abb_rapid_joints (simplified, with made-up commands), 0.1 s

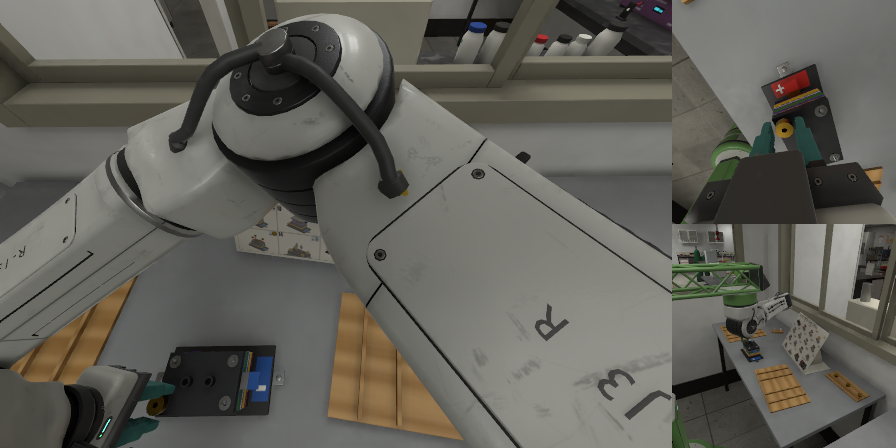R joints -29 94 -109 93 -87 71 -139, 451 464 103, 0 0 -100, 99 -16 0, 31. Torso joints 472. Base. Camera 511 197 528, 52 2 -85, 3 -100 0
MoveAbsJ [-29.4,93.5,-109.1,93.1,-87.4,70.9,-139.3], v10, fine, tool0;
g_MoveTo 31.4;
Set_torso [472.3];
Set_base [0.0,0.0,0.0];

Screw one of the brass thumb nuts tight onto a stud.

MoveAbsJ [-29.4,93.5,-109.1,93.1,-87.4,70.9,-139.2], v10, fine, tool0;
g_MoveTo 0.4;
